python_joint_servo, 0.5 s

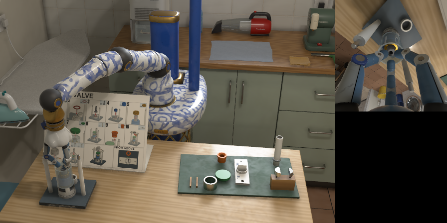R joints 15 58 -22 45 20 80 -141, 635 -245 153, 0 2 -100, -35 94 1, 15, tips 0 -15 146, 14 8 147, -13 7 147. Torso joints 578. Base. Camera 1836 309 1102, -85 -13 -51, -14 99 -1
arm.servo_j([0.263, 1.015, -0.392, 0.778, 0.350, 1.401, -2.465])
arm.gripper.move(0.015)
arm.move_thumb(0.000, -0.015, 0.146)
arm.move_index(0.014, 0.008, 0.147)
arm.move_middle(-0.013, 0.007, 0.147)
torso.move(0.578)
base.move(0.000, 0.000, 0.000)

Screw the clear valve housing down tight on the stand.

arm.servo_j([0.259, 1.011, -0.386, 0.824, 0.352, 1.353, -2.474])
arm.move_middle(-0.014, 0.008, 0.147)
